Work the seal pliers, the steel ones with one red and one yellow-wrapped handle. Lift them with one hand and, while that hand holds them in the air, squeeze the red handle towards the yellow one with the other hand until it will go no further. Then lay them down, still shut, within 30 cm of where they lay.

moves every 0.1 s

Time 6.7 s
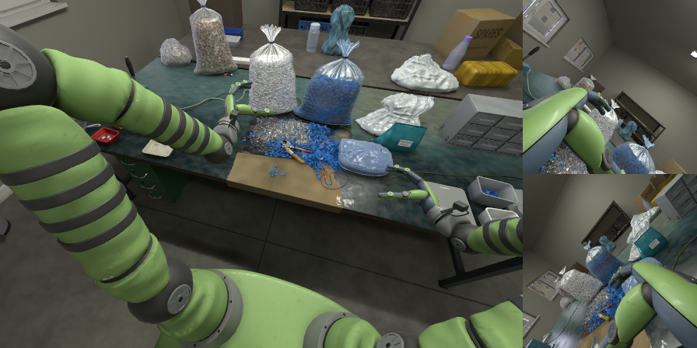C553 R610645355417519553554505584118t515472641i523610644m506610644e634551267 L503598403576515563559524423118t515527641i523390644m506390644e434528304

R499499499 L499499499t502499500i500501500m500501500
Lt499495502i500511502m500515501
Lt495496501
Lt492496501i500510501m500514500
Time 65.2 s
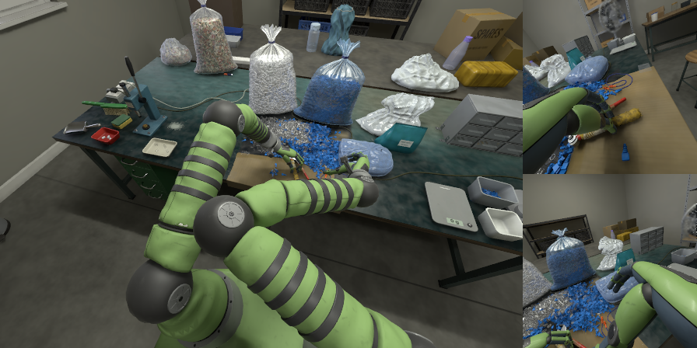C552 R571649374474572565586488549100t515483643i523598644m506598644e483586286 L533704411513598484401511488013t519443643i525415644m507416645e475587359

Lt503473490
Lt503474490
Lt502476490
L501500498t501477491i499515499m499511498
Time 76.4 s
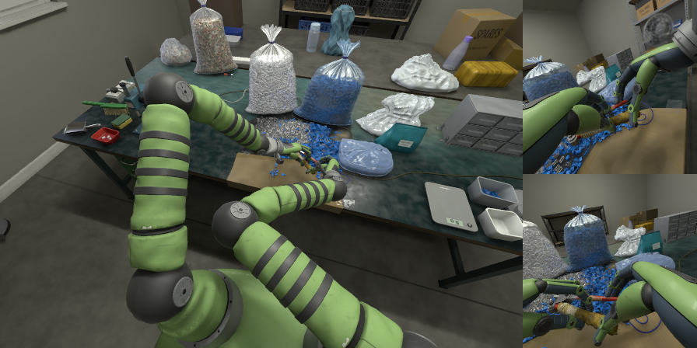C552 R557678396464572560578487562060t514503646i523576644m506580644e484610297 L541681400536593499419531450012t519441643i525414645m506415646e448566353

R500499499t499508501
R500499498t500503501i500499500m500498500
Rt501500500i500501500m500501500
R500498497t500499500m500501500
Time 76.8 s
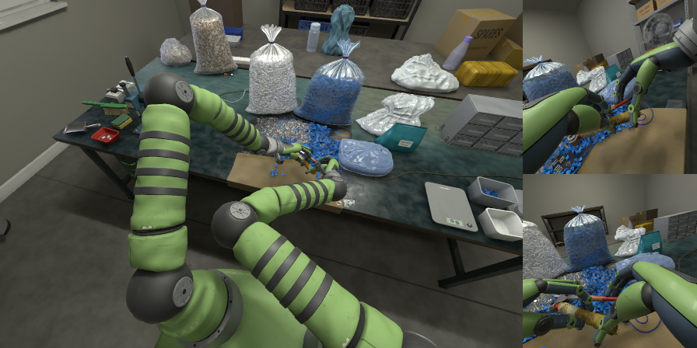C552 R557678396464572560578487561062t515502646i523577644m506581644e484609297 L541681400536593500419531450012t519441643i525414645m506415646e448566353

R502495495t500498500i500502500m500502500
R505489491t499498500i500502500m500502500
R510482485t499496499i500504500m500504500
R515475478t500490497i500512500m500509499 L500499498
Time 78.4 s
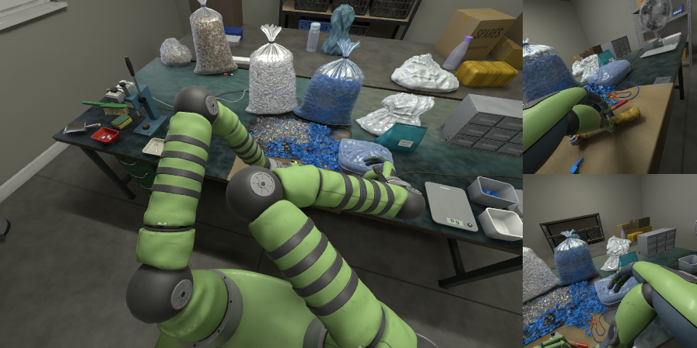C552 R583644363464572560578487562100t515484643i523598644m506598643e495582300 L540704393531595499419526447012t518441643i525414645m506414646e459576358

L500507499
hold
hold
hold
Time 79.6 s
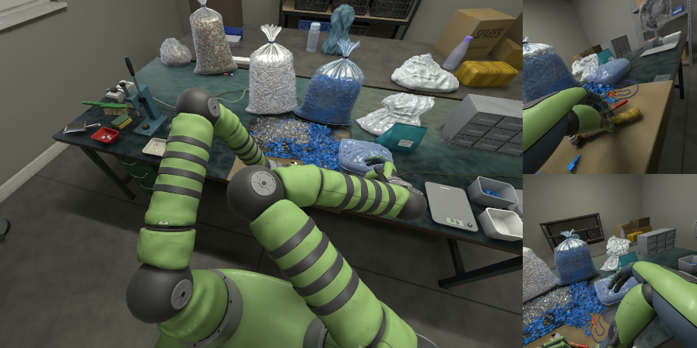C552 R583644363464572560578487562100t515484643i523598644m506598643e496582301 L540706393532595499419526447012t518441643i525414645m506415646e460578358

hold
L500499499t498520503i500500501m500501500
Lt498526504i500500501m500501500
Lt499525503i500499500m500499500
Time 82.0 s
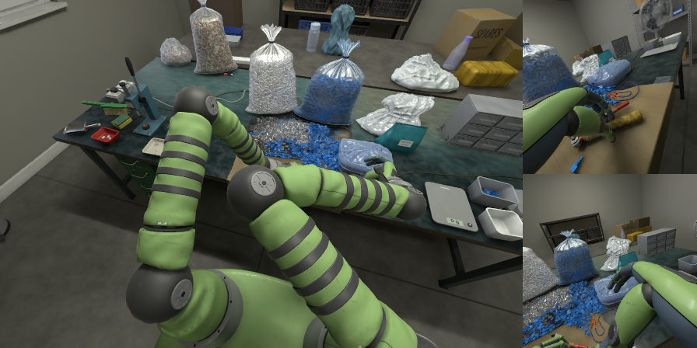C552 R583644363464572559578487562100t515484643i523598644m506598643e496582301 L539704393532595499419526447023t510452645i525414645m506415646e459576358

L500475499t503497499
L499466499t505506501
L497459499t505507501
L495453499t503505501
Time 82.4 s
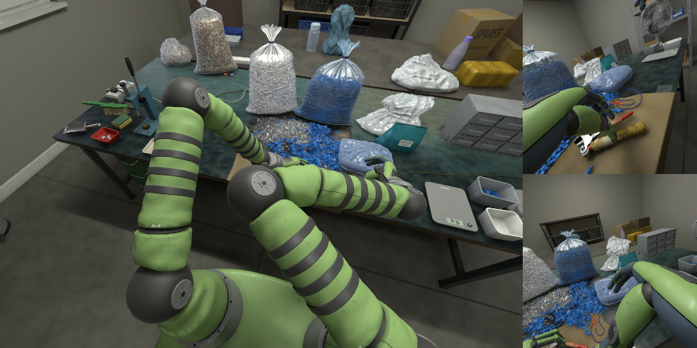C552 R583644363464572560578487562100t515484643i523598644m506598643e496582301 L539693393532595499419527447026t515455645i525414645m506415646e456570355

L494451499
L494452499
L494458499
L494464499e481481486
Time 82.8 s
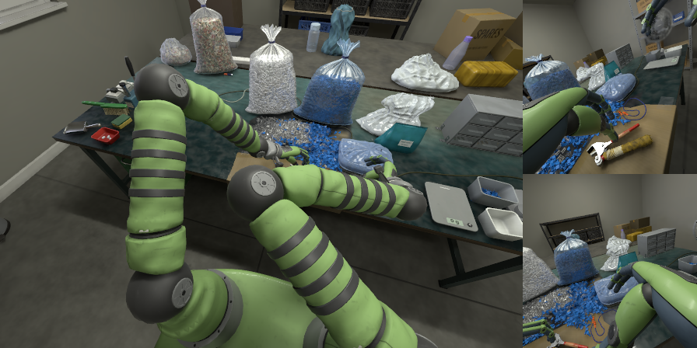C552 R584644363464572560578487562100t515484643i523598644m506598643e496582301 L537677393532595500419527447027t516456646i525414645m506415646e448560349

L495472498
L497482498
hold
L500497499
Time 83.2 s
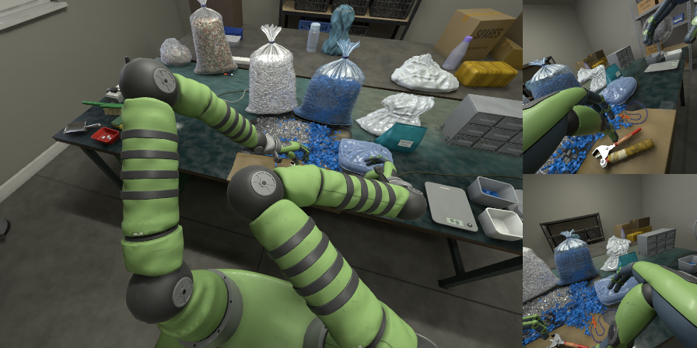C553 R589645365464572559577487562100t515484643i523598644m506598643e502583302 L541673395532595500420527447027t516456646i525414645m506415646e450557347

hold
hold
hold
hold
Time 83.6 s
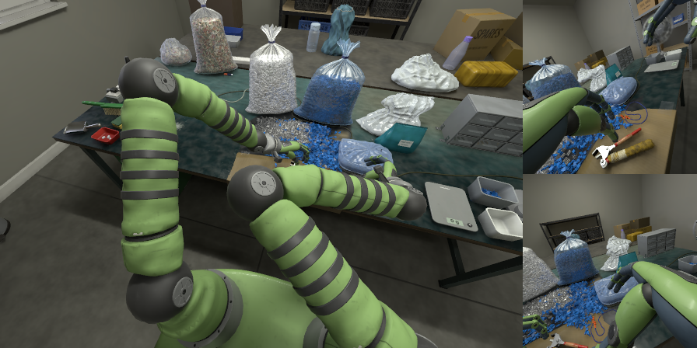C552 R583644363464572560578487562100t515484643i523598644m506598643e496582301 L535672393532595499419527447027t516456646i525414645m506415646e444556346

hold
hold
hold
hold
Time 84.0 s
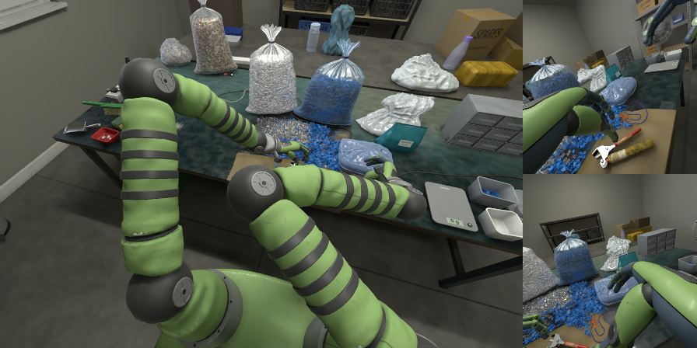C552 R584644363464572560578487562100t515484643i523598644m506598643e496582301 L536672393532595499419527447027t516456646i525414645m506415646e444556346

hold
hold
hold
hold
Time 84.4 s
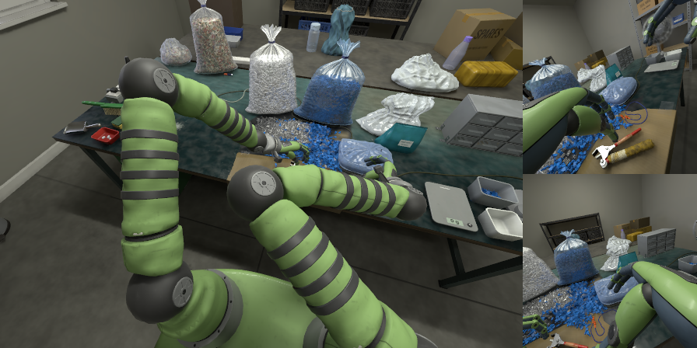C552 R584644363464572560578487562100t515484643i523598644m506598643e496582301 L536672393532595499419527447027t516456646i525414645m506415646e444556346

hold
hold
hold
hold
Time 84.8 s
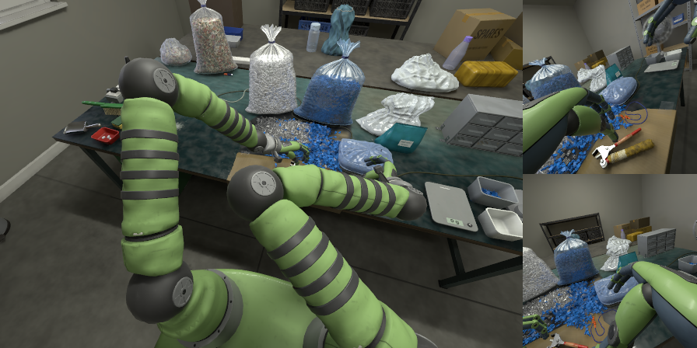C552 R584644363464572560578487562100t515484643i523598644m506598643e496582301 L536672393532595499419527447027t516456646i525414645m506415646e444556346

hold
hold
hold
hold
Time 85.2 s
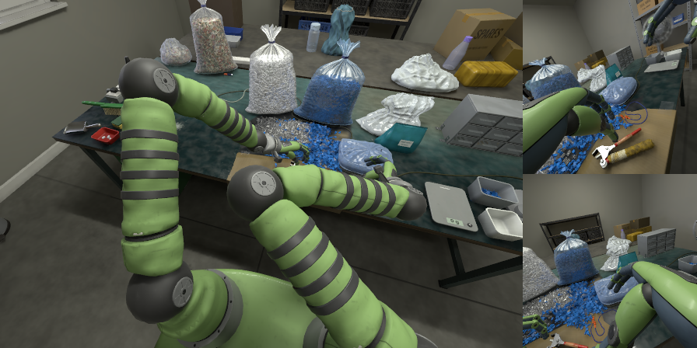C552 R584644363464572560578487562100t515484643i523598644m506598643e496582301 L536672393532595499419527447027t516456646i525414645m506415646e444556346

hold
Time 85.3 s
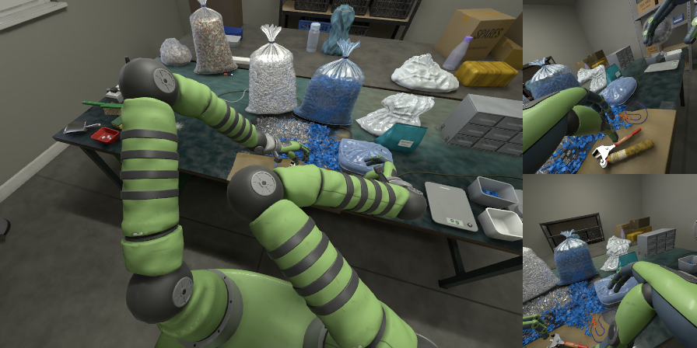C552 R584644363464572560578487562100t515484643i523598644m506598643e496582301 L536672393532595499419527447027t516456646i525414645m506415646e444556346

hold
hold
hold
hold
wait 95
done
